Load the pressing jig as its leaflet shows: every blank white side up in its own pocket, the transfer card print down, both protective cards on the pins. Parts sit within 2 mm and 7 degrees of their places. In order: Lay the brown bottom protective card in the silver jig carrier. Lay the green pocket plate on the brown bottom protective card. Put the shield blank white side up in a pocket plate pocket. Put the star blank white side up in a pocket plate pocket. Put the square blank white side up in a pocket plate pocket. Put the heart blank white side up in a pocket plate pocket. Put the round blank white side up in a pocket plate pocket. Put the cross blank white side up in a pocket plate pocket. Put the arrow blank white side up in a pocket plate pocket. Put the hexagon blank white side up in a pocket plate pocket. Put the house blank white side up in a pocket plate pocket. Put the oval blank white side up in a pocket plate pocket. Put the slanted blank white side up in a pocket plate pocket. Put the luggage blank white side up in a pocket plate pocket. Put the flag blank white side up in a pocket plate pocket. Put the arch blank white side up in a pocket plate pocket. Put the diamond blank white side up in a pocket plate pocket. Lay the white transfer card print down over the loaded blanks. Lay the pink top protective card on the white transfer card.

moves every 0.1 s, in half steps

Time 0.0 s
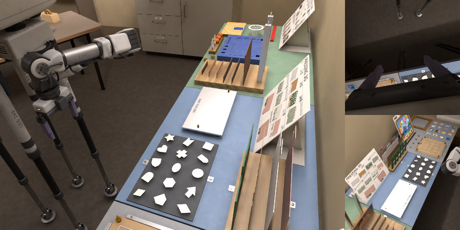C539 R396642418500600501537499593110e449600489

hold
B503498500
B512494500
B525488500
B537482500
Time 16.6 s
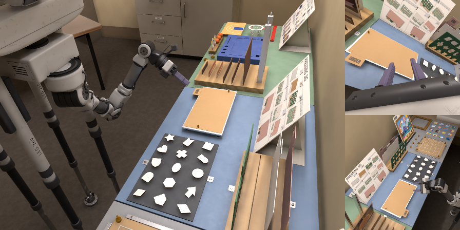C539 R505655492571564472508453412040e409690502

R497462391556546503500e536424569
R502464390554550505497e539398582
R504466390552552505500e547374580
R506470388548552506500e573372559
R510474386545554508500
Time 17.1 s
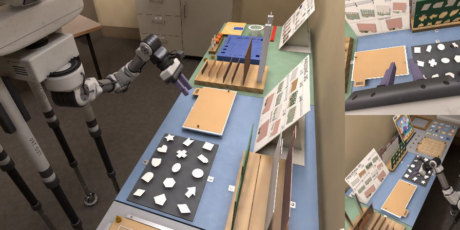C539 R506646463556580478466498406037e422663521

R514476385543556508497
R518476385541556508500e606366499
R520480385538558507500e596342486
R524482386535558509500e600362463
R528486384533558511500
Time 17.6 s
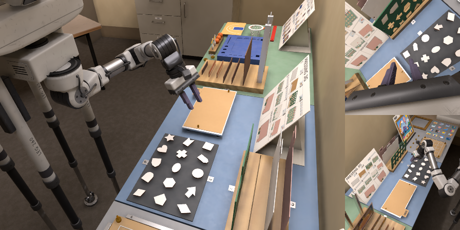C539 R511641433538591485423523440034e450628518

R532488382531560513500
R532490382527562512500e597424400
R530490382525562512500e581422397
R532488384523562512500
R534488383521562514500
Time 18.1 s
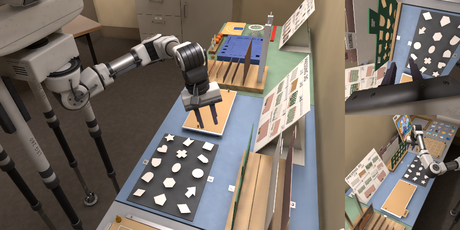C539 R520638403520598492402520497034e475609491

R538494385519560516500e556450368
R547498396515552515500e541456373
R556500413511540515500
R566510431507526515500
R571516450505516512500
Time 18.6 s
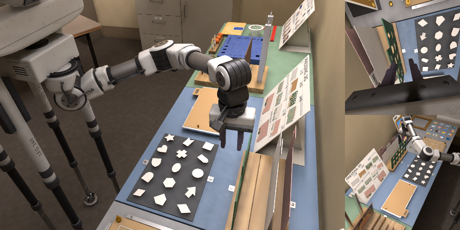C539 R534639379503600499406503535034e487601457

R559516469503506508500
R542512484502500504500
R525508494
hold
R502502502
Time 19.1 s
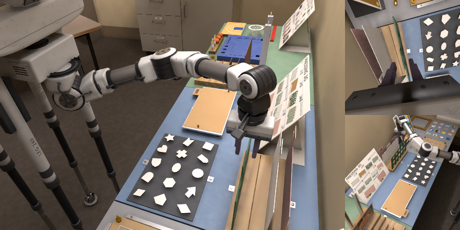C539 R542641375500600500407500536034e488603445

hold
hold
hold
R500510500502500500500
R500522500
R502536500
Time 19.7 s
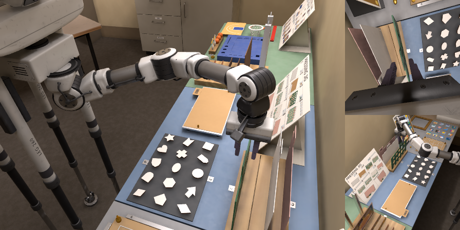C539 R541643375500600501407499536034e488604445

R502542502
R500538502
R500528500
R500514500
R500506500
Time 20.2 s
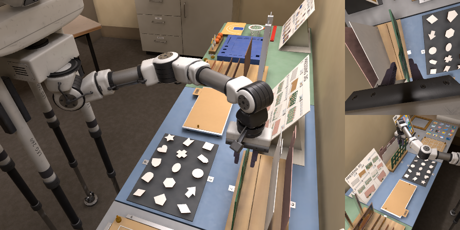C539 R542651376500600501407499536034e489608447

hold
R500500500500500500466
hold
hold
hold
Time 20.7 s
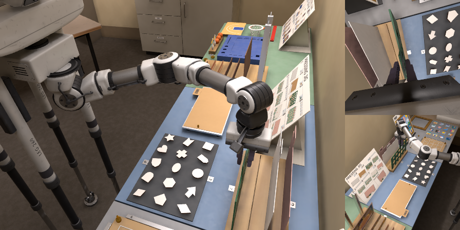C539 R542651376500600501407500536010e489608447

hold
hold
hold
hold
Re502508498
Re504520496
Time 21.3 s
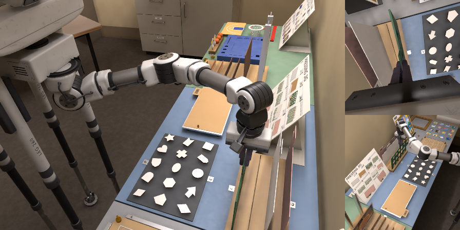C539 R542651376500600501407500536004e489608447

Re504528496
R500496500e505524492
R500488500e500510496
R500474500
R500456500
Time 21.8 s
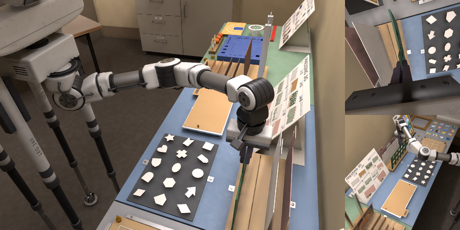C539 R542648376500600501407499536004e490612446

R497444508500496498500
R492440527497482492500
R486444549493470485500
R480448563490462481500
R478458566488458481500
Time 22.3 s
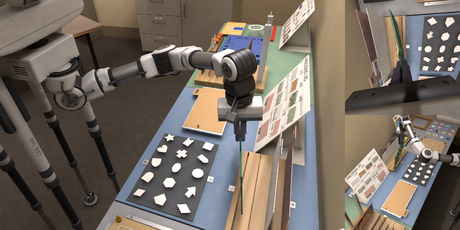C539 R538634386512599496402512514004e488606458

R478464568487454483500
R476466568485454485500
R476466570481456484500e468508590
R476468570479456484500
R476468568479456484500
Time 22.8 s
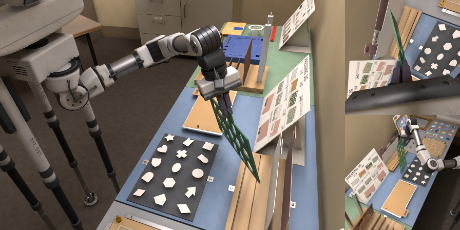C539 R532625404530595488408525470004e480607483

R474468568479456486500
R476468570477458488500
R478472572475458488500
R481476575473458488500
R481478575473460490500
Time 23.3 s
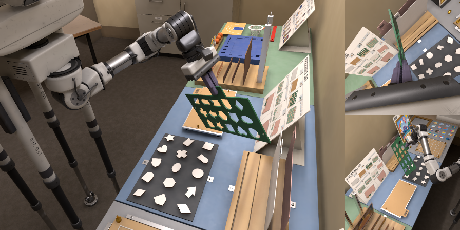C539 R526618423547587482431523432004e467611503

R483482577471462489500
R485486577469462489500
R487490579467464489500e439558553
R489494577467464491500
R489500575465466491500
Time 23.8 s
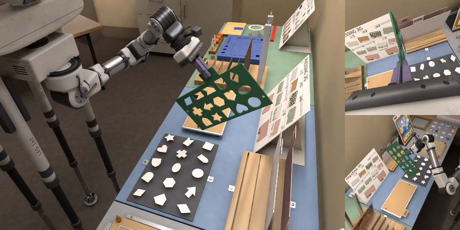C539 R523615443562575476459504409004e451624518

R489506575463466491500
R489510575461468491500
R490516571460470493500
R492524570460472493500
R492532570459472492500
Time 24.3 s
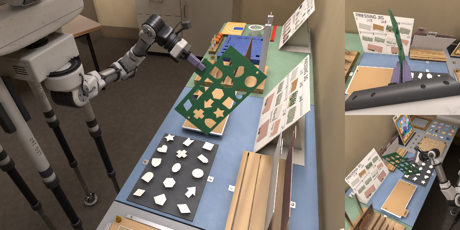C539 R520620462575560470485472405004e433646524

R492538568457474492500
R492542566457476492500
R494548564456478494500
R494554564456480496500
R492560564456482496500
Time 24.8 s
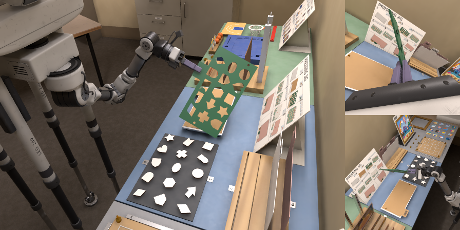C539 R518632479584542466501437423004e416675515

R492562564456482496500
R492566564454484496500
R492570564454486498500
R492572564456488498500
R492574566458488500500
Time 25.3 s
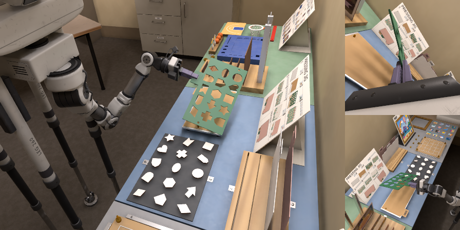C539 R516650496590526464507411455004e405697494

R492578566458490500500
R492582564458490500500
R493586562460492503500
R493584556466494503500
R494576544474496502500
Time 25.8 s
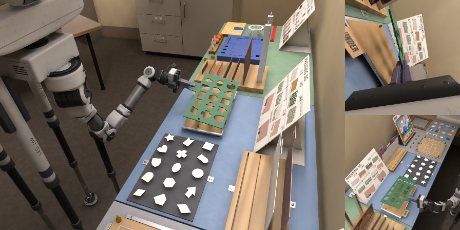C539 R515672512592515463512401488004e403705479

R498562528482496500500
R499544514490498499500
R497526506
R498510502498500500500
hold
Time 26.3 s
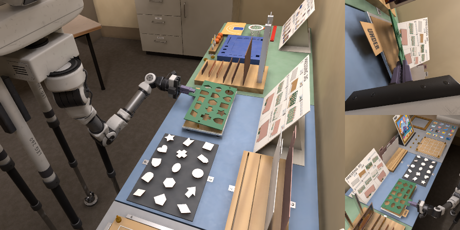C539 R514681515592513463512401495004e403707475

hold
R500498500498500498500
hold
R498500500
R496504500498500496500
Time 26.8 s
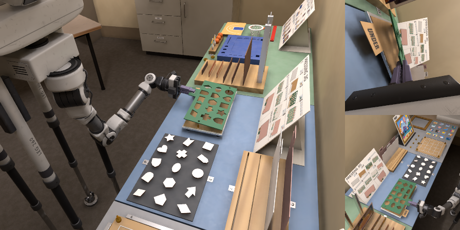C539 R514681514592513463512401495004e403707475

R496508500
R496512500
R498512500
R500512500
R500512500
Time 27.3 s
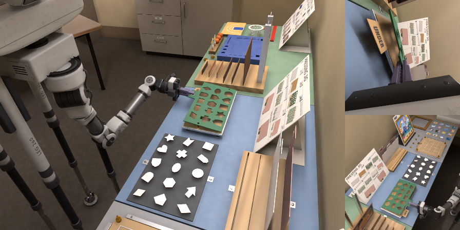C539 R513684515592512463511401495004e403708473

R500510500
R500506500498500500500
hold
hold
hold
R500498498500500500517
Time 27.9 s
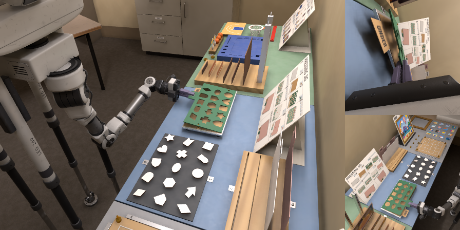C539 R513685515592512464511401495004e403708472

hold
hold
R502500500
Re495500506
hold
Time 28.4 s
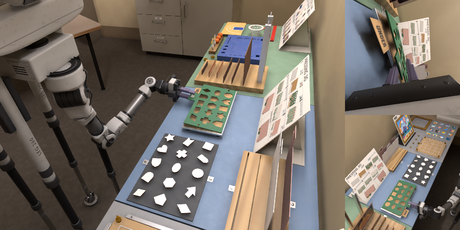C539 R514685514592512464511401495021e402708472

R500500500500500500521
hold
hold
hold
R500500500500500500520
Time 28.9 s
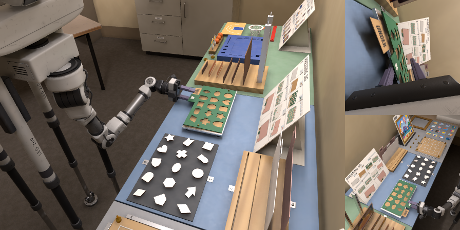C539 R514685514592512464511401495049e402708472

R502500500
hold
hold
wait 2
R490500503
R477500510
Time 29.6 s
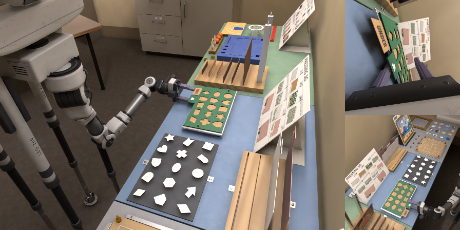C539 R512685515592512464511401495062e402708472

R454496520500502502500
R442484523503502508500
R455450514510500523500
R481420492519502536500
R498428454532506543500e505462583
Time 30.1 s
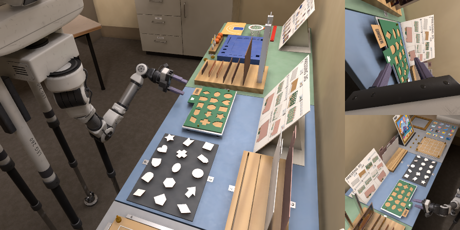C539 R503674517588533465529406485062e399705480

R505454418542512544500e516466568
R507480394547516538500e522472550
R502496386547522534497e522472544
R494506381547526532500e528468545
R490506381545530532500e528452565
